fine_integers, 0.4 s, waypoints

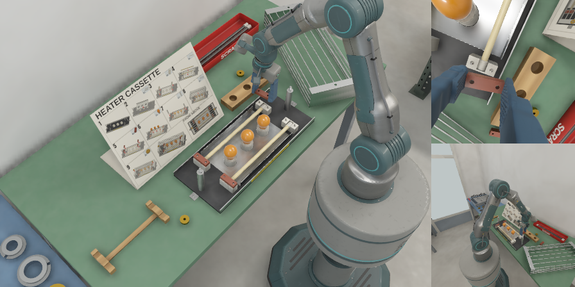R 515 -45 87, 12 1 -99, 98 14 12, 55. Base. Camera -171 858 1347, 41 -41 -82, -72 -69 -2
51529,-4543,8650,20030,23079,1247,5489,0,0,0

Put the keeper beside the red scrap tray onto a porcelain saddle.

50176,-3789,6666,21350,21881,1277,4517,26,1,-2
